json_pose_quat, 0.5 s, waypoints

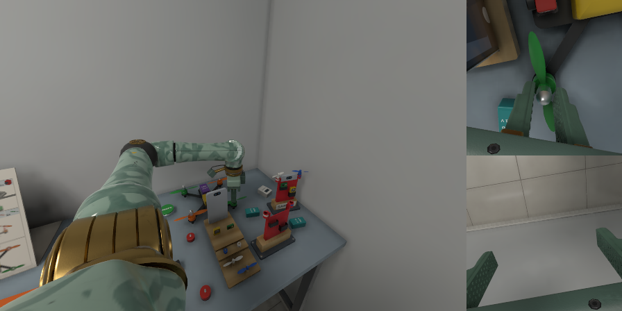R 398 -380 137, 0 0 -100, 0 100 0, 110. L 410 513 62, 0 0 -100, 49 87 0, 22. Base. Head 60 26. Camera 156 79 503, 45 78 -44, 86 -50 0
{"right": {"position": [0.398, -0.380, 0.137], "rotation": [0.000, -0.001, 1.000, -0.002], "gripper": 0.110}, "left": {"position": [0.410, 0.513, 0.062], "rotation": [0.001, 0.251, 0.968, 0.000], "gripper": 0.022}, "base": [0.000, 0.000, 0.000], "head": [1.044, 0.458]}

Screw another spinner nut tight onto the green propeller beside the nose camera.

{"left": {"position": [0.410, 0.513, 0.063], "rotation": [-0.001, 0.623, 0.782, -0.001], "gripper": 0.000}, "head": [1.043, 0.458]}
